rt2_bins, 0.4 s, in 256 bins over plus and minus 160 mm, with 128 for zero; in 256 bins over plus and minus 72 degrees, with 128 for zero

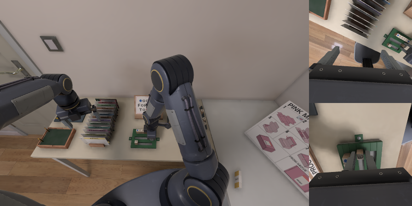R 384 -131 40, -1 0 -100, -93 36 1, 25. L 445 166 275, 0 0 -100, 0 -100 0, 110. Base. Camera 46 -26 776, 61 -22 -76, -34 -94 0

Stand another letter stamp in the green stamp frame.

0 132 120 151 128 127 133 197 128 128 128 128 128 128 0 128 128 128
